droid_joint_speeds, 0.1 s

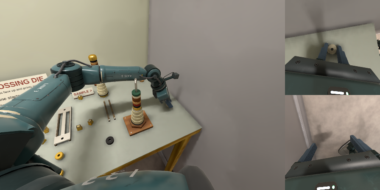R joints 2 20 -130 18 16 3 -123, -32 -372 320, -19 -5 -98, -81 58 13, 110. L joints 79 31 -91 84 -90 53 -19, 552 51 839, 19 -46 -87, -93 -37 0, 30. Torso joints 341. Base. Head 21 42. Camera 107 31 1275, 69 27 -67, 36 -93 0

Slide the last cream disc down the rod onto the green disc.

[-0.03, -0.07, -0.12, -0.15, 0.04, 0.08, 0.09, 0.00, 0.19, 0.09, 0.10, 0.17, 0.09, 0.21, 0.10, 0.82, 0.006, 0.000, 0.000, 0.00, 0.00, 0.00]
